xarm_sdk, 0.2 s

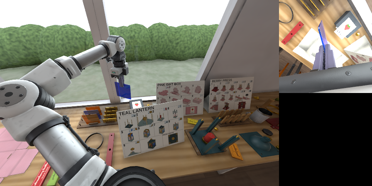R 737 37 359, 0 0 -100, 88 -48 1, 2. Base. Head -7 39. Camera 255 -10 675, 77 -9 -63, -12 -99 0
arm.set_servo_cartesian([737.5, 37.2, 358.7, 179.7, 0.0, 61.5])
arm.set_gripper_position(17)
base.move(0.0, 0.0, 0.0)
head.move(-7.0, 38.9)

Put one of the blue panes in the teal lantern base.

arm.set_servo_cartesian([716.1, -14.6, 377.7, 179.7, 0.0, 56.0])
arm.set_gripper_position(0)
base.move(0.0, 0.1, 0.0)
head.move(-7.1, 38.9)
